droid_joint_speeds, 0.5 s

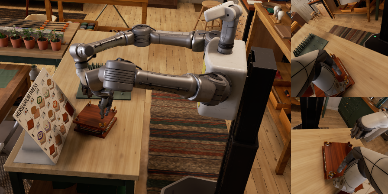R joints 85 24 -72 62 109 -85 -81, 703 -16 137, 18 -18 -97, -67 70 -26, 9, tips 16 33 133, 16 69 135, 7 47 80, -11 43 71. L joints 102 57 -108 115 115 -41 -38, 560 141 140, 4 25 -97, 17 95 25, 11, tips 15 -31 134, 16 -70 135, 7 -48 75, -11 -44 69. Torso joints 728. Base. Camera 146 1366 1107, 15 -82 -55, -98 -21 6

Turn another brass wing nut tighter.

[0.20, 0.03, 0.08, -0.25, 0.12, -0.25, -0.13, 0.88, 0.001, -0.003, 0.001, 0.002, 0.001, 0.001, 0.000, 0.000, 0.000, 0.000, 0.000, 0.000, 0.22, 0.25, 0.08, 0.13, 0.23, -0.22, -0.05, 0.88, 0.000, 0.000, 0.000, 0.001, -0.001, 0.000, 0.000, 0.001, 0.005, 0.000, 0.000, 0.000, -0.002, 0.000, 0.000, 0.000]
